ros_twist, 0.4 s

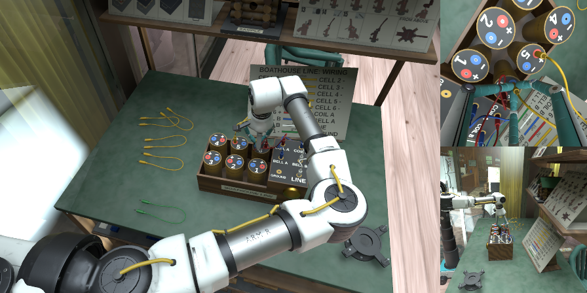R 600 -369 180, 22 2 -97, 97 10 22, 5, tips 0 -6 196, 8 6 199, -9 5 199. Base. Camera -65 -389 992, 60 14 -78, 19 -98 -3

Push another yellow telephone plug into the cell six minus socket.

twist: {linear: {x: 0.000, y: 0.000, z: 0.000}, angular: {x: 0.00, y: 0.00, z: 0.00}}
gripper: {position: 0.029}
thumb: {thumb_x: 0.000, thumb_y: 0.000, thumb_z: 0.000}
index: {index_x: 0.000, index_y: 0.000, index_z: 0.000}
middle: {middle_x: 0.000, middle_y: 0.000, middle_z: 0.000}
cmd_vel: {linear: {x: 0.000, y: 0.000}, angular: {z: 0.000}}
